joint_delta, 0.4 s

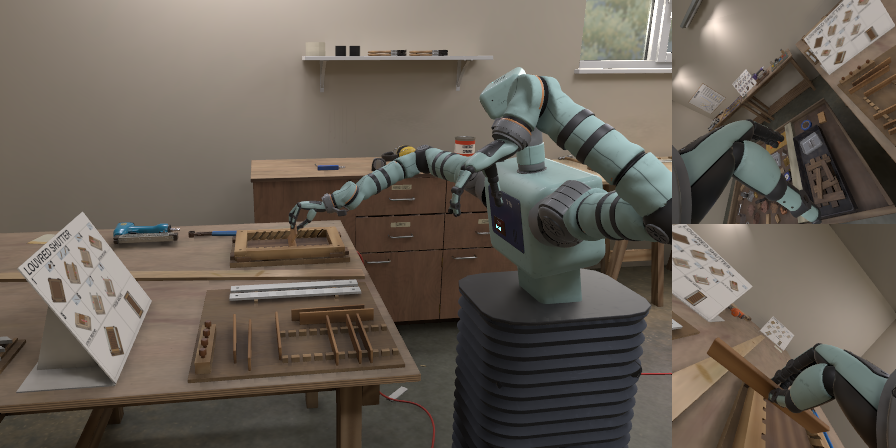R joints 44 92 -51 99 11 -26 108, 605 -464 930, 55 3 -84, 83 -15 54, 1, tips 13 32 104, 21 44 106, 6 46 104. L joints 151 117 -91 127 146 -131 105, 342 373 1200, 0 0 -100, -94 -34 1, 81, tips 13 10 103, 18 -89 104, 3 -90 105. Torso joints 199. Base. Camera 709 1282 1441, -13 -95 -28, -99 13 0

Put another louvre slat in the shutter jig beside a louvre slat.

R114436910379101699683499t503513495i497493497m499495498 L500499499500499501500500 B500500500
